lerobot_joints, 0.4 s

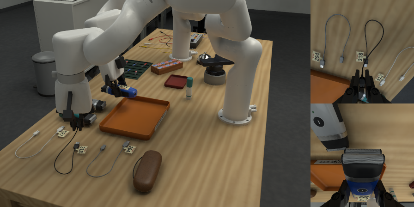R joints 45 45 -3 77 24 65 66, 471 152 82, -29 19 -94, -56 -83 0, 46. L joints -25 32 20 96 -11 55 77, 643 403 103, -1 -4 -100, 98 -21 0, 12. Camera 629 1288 632, -23 -85 -47, -97 25 2
{"right_j1.pos": 44.9, "right_j2.pos": 44.7, "right_j3.pos": -2.6, "right_j4.pos": 77.2, "right_j5.pos": 23.7, "right_j6.pos": 65.1, "right_j7.pos": 65.8, "right_grip.pos": 52, "left_j1.pos": -24.7, "left_j2.pos": 32.1, "left_j3.pos": 20.3, "left_j4.pos": 96.1, "left_j5.pos": -10.6, "left_j6.pos": 54.5, "left_j7.pos": 77.0, "left_grip.pos": 13}

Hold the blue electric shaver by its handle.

{"right_j1.pos": 49.3, "right_j2.pos": 43.5, "right_j3.pos": -4.4, "right_j4.pos": 80.5, "right_j5.pos": 27.7, "right_j6.pos": 56.4, "right_j7.pos": 82.1, "right_grip.pos": 41, "left_j1.pos": -25.1, "left_j2.pos": 29.4, "left_j3.pos": 20.3, "left_j4.pos": 100.1, "left_j5.pos": -9.7, "left_j6.pos": 53.1, "left_j7.pos": 78.2, "left_grip.pos": 0}
